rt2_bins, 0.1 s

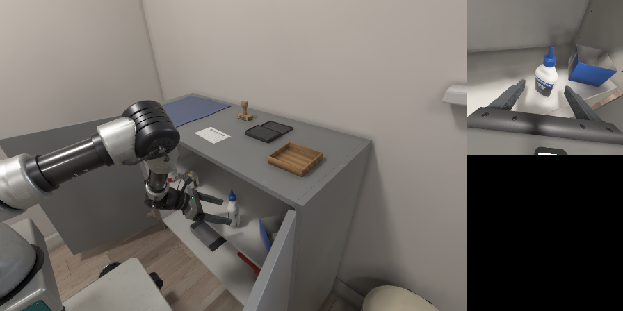R 595 6 84, 74 -34 -58, -42 -91 0, 104. Camera 199 -533 730, 57 65 -51, 72 -69 -7

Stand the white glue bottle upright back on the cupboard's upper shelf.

0 119 132 133 128 128 128 47
